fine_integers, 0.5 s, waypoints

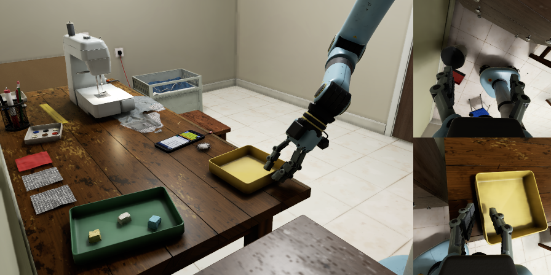R 290 -426 33, 44 -42 -79, -45 -87 21, 32. L 501 241 62, 0 0 -100, 0 -100 0, 104. Camera 989 -155 470, -75 -51 -42, -55 83 -2
29021,-42587,3292,26354,-5493,7773,3206,50054,24099,6231,-31412,15,10,10400

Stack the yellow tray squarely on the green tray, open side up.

29237,-42639,2919,26325,-5605,7771,6,50044,24092,6209,-31414,15,11,10400
